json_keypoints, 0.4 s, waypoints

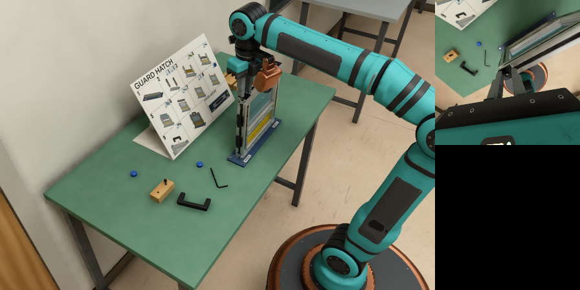R 505 -29 286, 0 0 -100, -27 -96 0, 19. Camera 17 824 977, 41 -60 -68, -82 -57 0
{"arm": {"points": [504.6, -29.2, 406.3, 510.2, -10.6, 286.3, 499.6, -47.8, 286.3]}}

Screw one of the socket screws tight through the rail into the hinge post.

{"arm": {"points": [504.3, -29.0, 406.3, 507.3, -19.4, 286.3, 501.8, -38.6, 286.3]}}
